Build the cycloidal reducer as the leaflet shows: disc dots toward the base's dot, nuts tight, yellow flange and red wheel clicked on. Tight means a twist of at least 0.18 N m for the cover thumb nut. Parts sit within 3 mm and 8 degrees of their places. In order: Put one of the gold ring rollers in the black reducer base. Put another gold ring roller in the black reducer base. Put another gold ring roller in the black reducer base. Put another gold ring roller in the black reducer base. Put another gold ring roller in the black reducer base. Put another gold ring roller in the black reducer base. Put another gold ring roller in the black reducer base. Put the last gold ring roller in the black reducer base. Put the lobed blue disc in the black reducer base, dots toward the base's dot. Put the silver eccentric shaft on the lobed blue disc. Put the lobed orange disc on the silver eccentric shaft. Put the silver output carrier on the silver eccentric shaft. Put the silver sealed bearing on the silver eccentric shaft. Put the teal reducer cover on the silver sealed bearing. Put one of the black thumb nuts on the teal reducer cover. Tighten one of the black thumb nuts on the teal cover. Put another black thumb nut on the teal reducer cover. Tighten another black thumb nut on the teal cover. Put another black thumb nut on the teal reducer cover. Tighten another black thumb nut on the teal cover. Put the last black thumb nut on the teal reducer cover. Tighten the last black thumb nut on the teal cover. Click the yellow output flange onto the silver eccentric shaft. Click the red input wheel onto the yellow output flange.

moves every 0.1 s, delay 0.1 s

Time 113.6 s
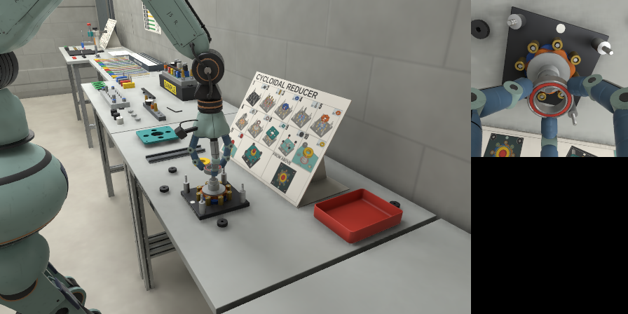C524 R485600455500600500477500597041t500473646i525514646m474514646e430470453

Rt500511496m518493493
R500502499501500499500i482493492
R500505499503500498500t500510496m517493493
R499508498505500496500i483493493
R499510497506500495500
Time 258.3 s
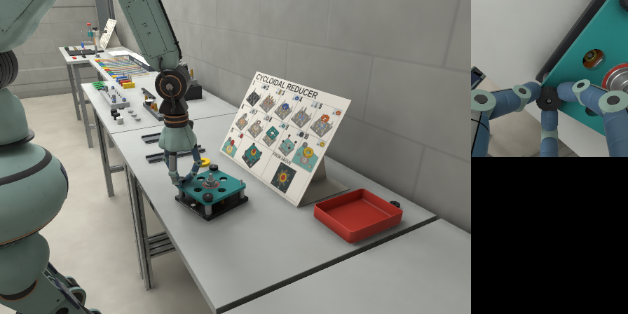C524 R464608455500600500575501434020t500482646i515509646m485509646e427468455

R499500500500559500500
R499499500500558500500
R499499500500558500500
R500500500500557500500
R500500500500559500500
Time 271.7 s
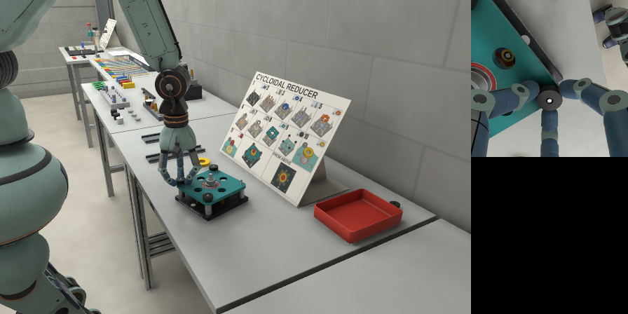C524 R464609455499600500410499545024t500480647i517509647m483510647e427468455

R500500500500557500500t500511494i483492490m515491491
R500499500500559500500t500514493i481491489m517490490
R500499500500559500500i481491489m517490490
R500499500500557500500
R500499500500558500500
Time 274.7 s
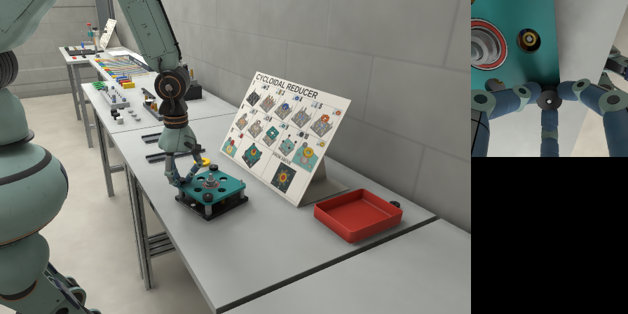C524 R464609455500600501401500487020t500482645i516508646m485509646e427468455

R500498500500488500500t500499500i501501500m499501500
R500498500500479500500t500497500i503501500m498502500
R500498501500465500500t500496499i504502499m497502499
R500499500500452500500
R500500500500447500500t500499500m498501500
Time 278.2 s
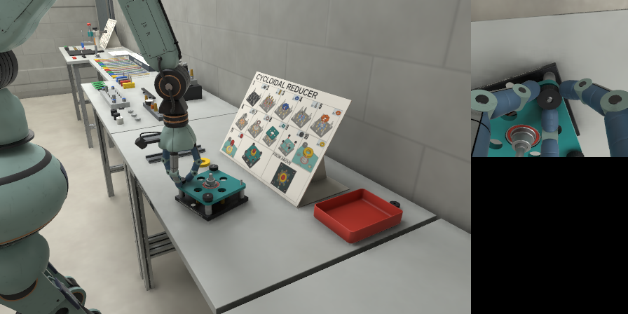C524 R464608455500600500519500598023t500481647i517510647m483510647e427468455

R500500500500553500500t500513493i484491491m515490491
R500500500500553500500t500517491i480489488m520488488
R500499500500552500500i480489487m519488488
R500499500500553500500m519488488
R500499500500552500500
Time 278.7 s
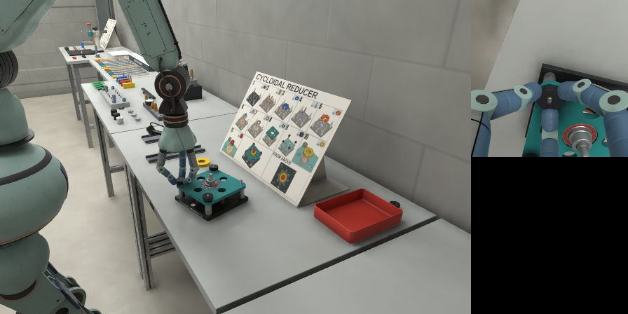C524 R464608455500600500593500538020t500482646i515509645m485509645e427468455

R500499500500552500500
R500499500500551500500
R500499500500551500500
R500499500500552500500
R500499500500552500500
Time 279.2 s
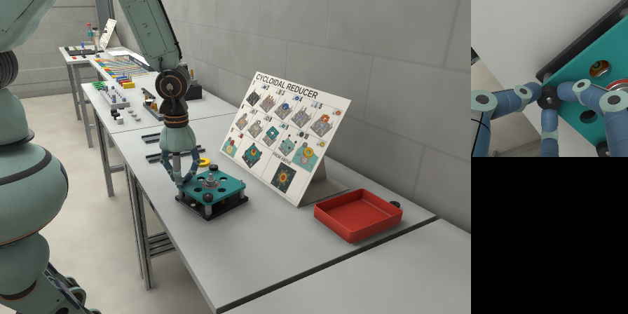C524 R464609455499600500583501444020t500482646i515509645m484509645e427468455

R500499500500552500500
R500499500500547499500
R500499500500540499500
R500499500500532500500
R500499500500525500500
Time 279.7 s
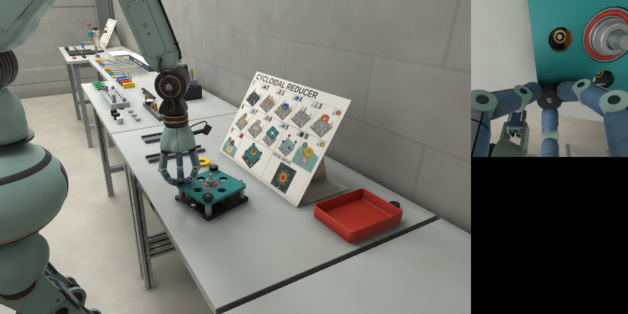C524 R464609455500600500510500401020t500482646i516508645m485510645e427468455

R500499500500519500500
R500499500500515500500
R500499500500512500500
R500499500500509500500i479492488m517486488
R500499500500505500500
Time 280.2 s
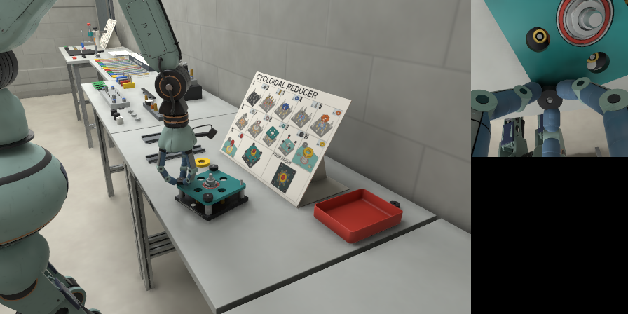C524 R464609455500600501479500402020t500482646i517507645m486511645e427468455

hold
Ri478493488m516484488
hold
hold
Ri477494488m516483488
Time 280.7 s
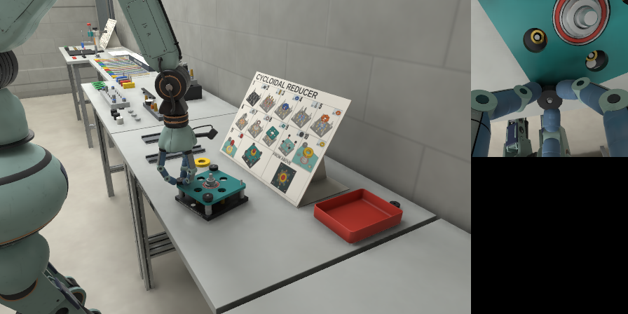C524 R464609455499600501477500403020t500482646i517507645m486511645e427468455

R500498500
hold
hold
R500498500500509500500
R500498500500517500500
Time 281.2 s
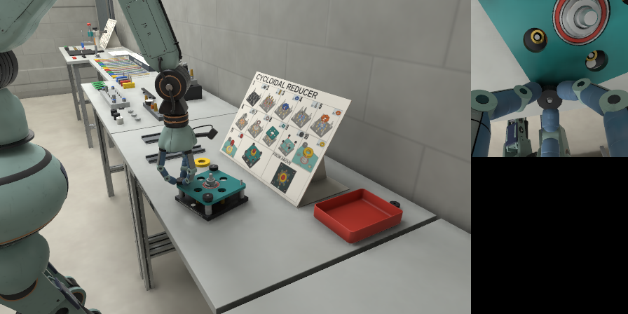C524 R464609455499600501476500403020t500482646i516508645m485510645e427468455

R500498500500517500500i477494488m516483488
R500498500500514500500
R500498500500508500500
R499498500500503500500
Ri477495488m516481488
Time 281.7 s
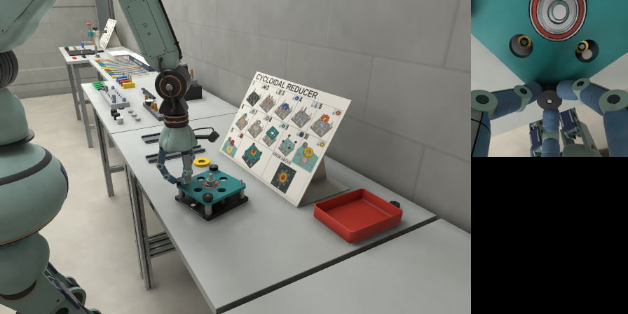C524 R464608455499600501454500411020t500482646i516507645m485511646e427468454

hold
R499498500500502500500
R499498500500508500500
R500498500500514500500
R499498500500511500500i476496488m516482487
hold
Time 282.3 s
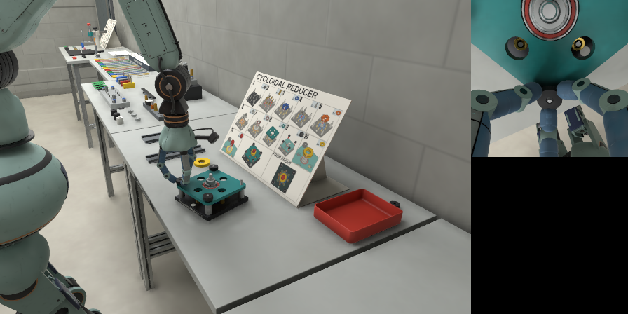C524 R464608455499600501445500417020t500483646i516508646m484508646e427468454

R500499500
Ri478493488m517486488
R500499500500502500500
R500499500500509500500
R500499500500514500500
R500499500500511500500
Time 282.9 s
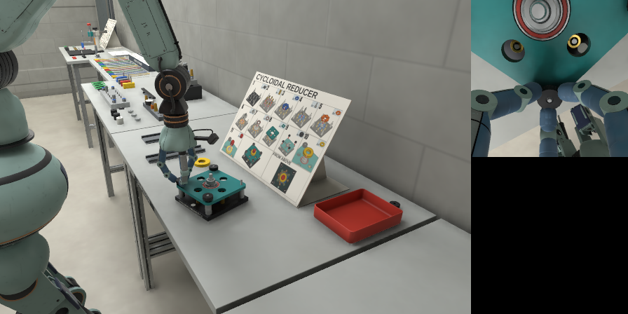C524 R464608455500600501438500422019t500483646i515510645m484508645e427468454

hold
hold
R500499500500508500500
R500499500500515500500
R500499500500511500500
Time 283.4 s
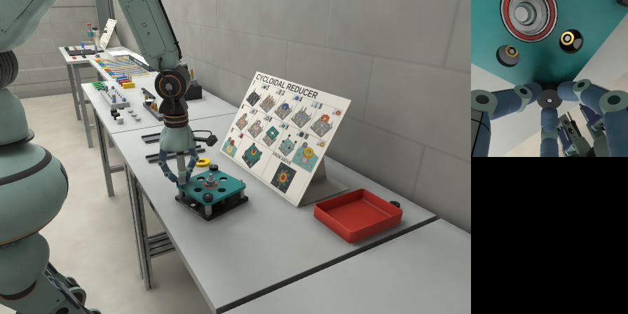C524 R464608455500600501428500431019t500483646i515509645m485509645e427468454

hold
hold
R500499500500509500500
R500499500500515500500
R500499500500511500500
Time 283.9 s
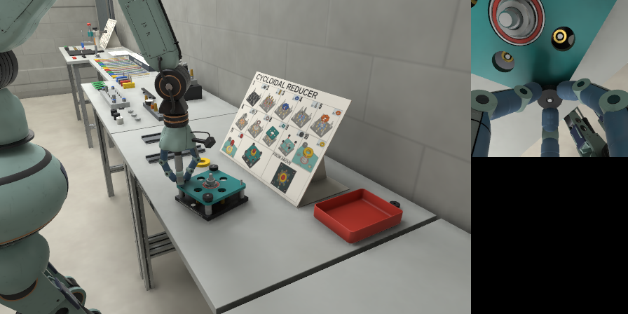C524 R464608455500600501419500441020t500483646i516508645m485510645e427468454

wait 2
Rt500512494i483494491m512486491
Rt500504498i493499497m504495497
Rt500499500i501501500m499500500
R500498500t500497500i502502500m497501500
R500492499t500496500i503503500m496502500
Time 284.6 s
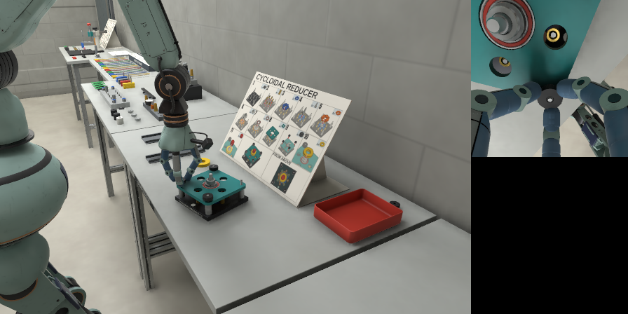C524 R464608456500600501414500449022t500482646i518507646m485511646e427468455

R500484499
R499475500t500497500i502502500m497501500
R499471500499500500500t500497501i502502501m497500501
R500474500i501502501m497500501
R501481500i501502501
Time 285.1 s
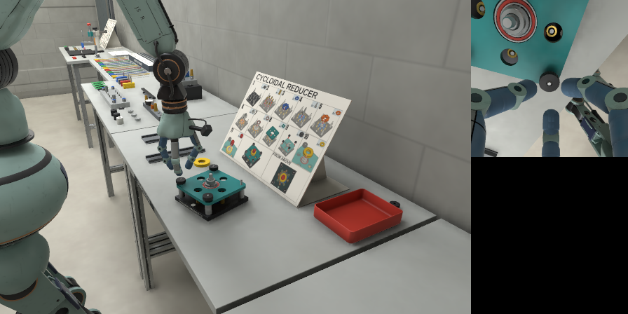C524 R464598455500600500414500450031t500477646i521510646m481513646e419461454

R501491500t500499500
Rm499500500
hold
Ri500501500
hold
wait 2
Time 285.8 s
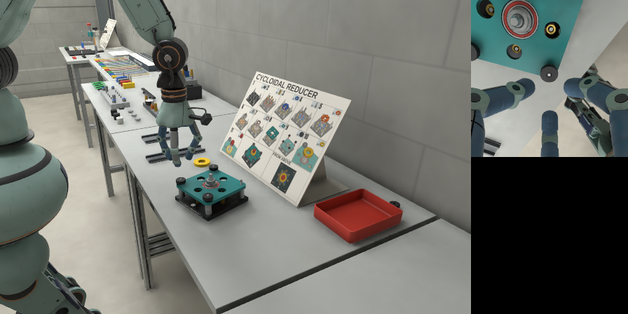C524 R464593455500600500414500449034t500475647i522513647m478513646e416459454

R500501501
hold
R500500500
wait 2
B501499500
B503495500
B506490500
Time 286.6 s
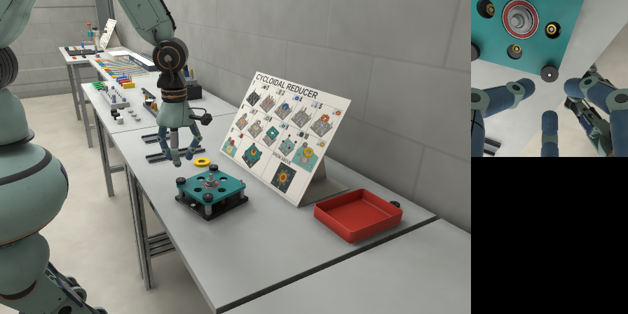C524 R464593455500600500414500449034t500475647i522513647m478513646e416459454

B510485500
B513480500
B516476500
B518473500
B520470500
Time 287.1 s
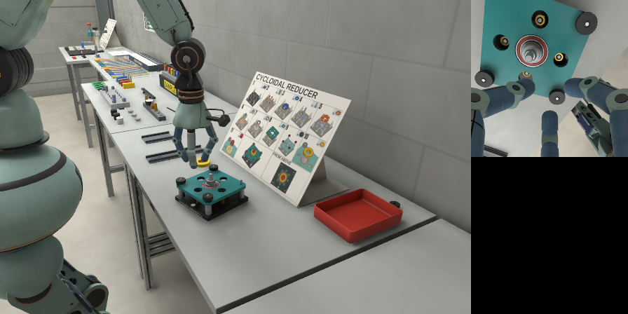C524 R476593452500600500414500449034t500475647i522513647m478513646e427459451

B522467500
B524465500
B524464500
B524464500
B524463500
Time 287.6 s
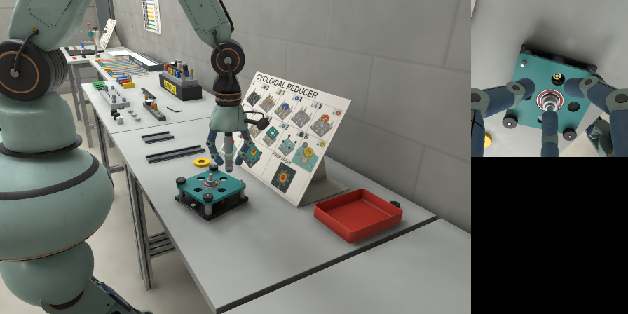C524 R498593447500600500414500449034t500475647i522513647m478513646e448459446

B523465500
B522467499
B521469499
B518472500
B516476500
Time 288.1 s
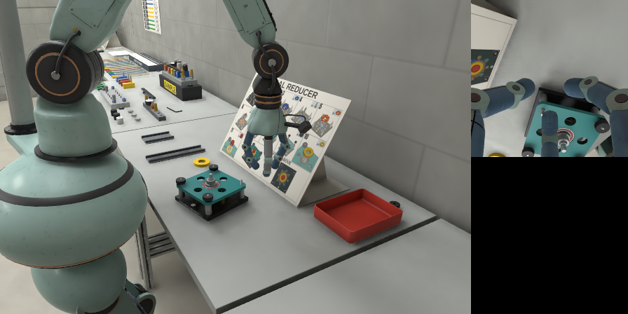C524 R520593442500600500414500450034t500475647i522513647m478513646e470459441

B513480500
B510485500
B507490500
B504494500
hold
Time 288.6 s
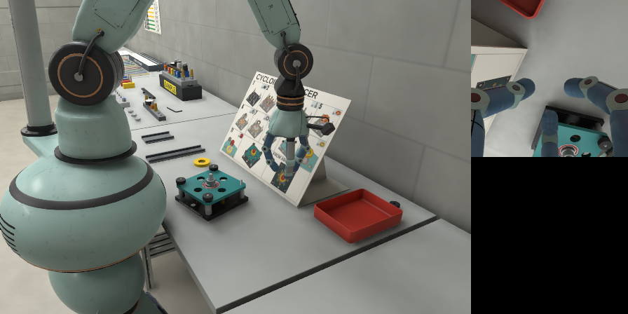C524 R530593440500600500414500450034t500475647i522513647m478513646e482459438

hold
hold
R505492500500496500500t500499500i501500500m499500500
R513487498500490500500
R527492496500478499500
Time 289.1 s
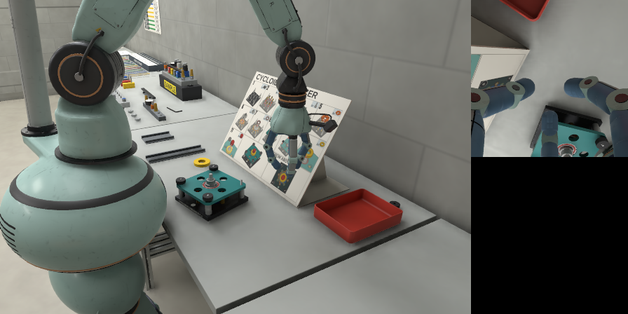C524 R532591440500600500416500446035t500474647i522513647m478513646e482458438

R542501494500465498500
R553508494500456498500
R556513495500453498500
R557515497500452497500
R558516501500450496500
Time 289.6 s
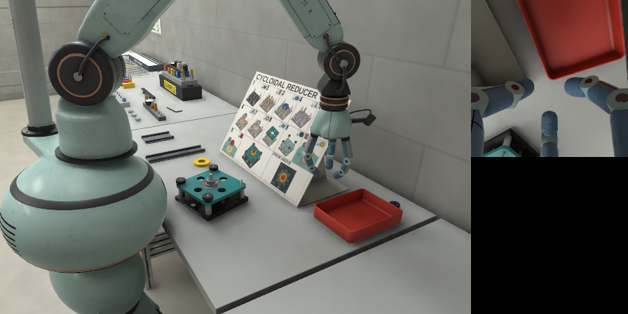C524 R557593437502600501474502403036t500474647i523513647m478513646e493467436

R557516505499451495500
R558516508498451495500
R557516512498452495500
R554518515498453495500
R544524513498461496500
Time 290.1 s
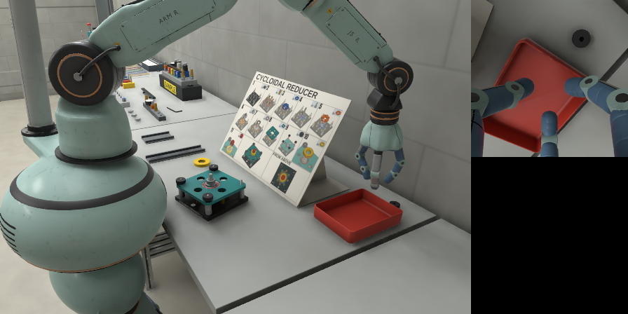C524 R588602442507600504561499421036t500474647i523513647m478513646e510490436

R533529510498471497500
R520528506499483497500
R508522503500493498500
R502511502
hold
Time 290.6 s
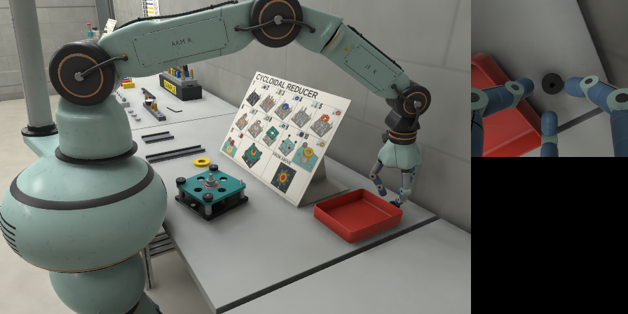C524 R601615446509600505586495450036t500474647i523513647m478513646e518511438

hold
R500501500
hold
R503505500
R505509500
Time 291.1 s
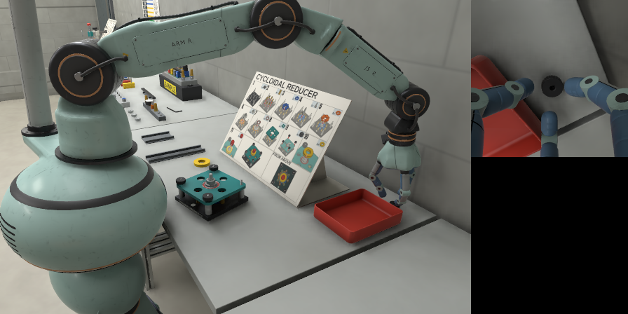C524 R601615446509599505586494449036t500474647i523513647m478513646e519512438

R504511500
R502509500
R500508500
R499507500
R500505500
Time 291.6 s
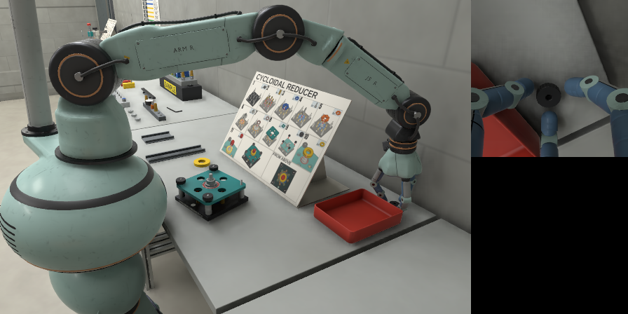C524 R602620446509599505586494449036t500474647i523513647m478513646e520518438

R500502500
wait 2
Rt500505500i495497500m504498500
hold
Ri495497500m504498500
Rt500505500i495498500m504498500
